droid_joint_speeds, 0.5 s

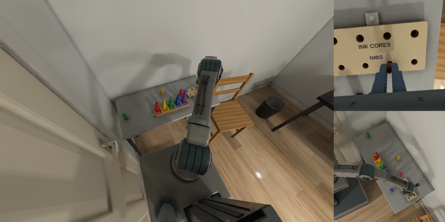R joints 34 65 -5 61 6 54 -44, 593 -398 49, -1 0 -100, 7 -100 0, 8. Torso joints 595. Base. Head -19 55. Camera -8 126 775, 54 -18 -82, -32 -95 0

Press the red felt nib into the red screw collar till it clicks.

[-0.09, -0.46, -0.01, 0.24, -0.03, 0.22, 0.08, 1.00, 0.000, 0.000, 0.000, 0.000, 0.00, 0.00]
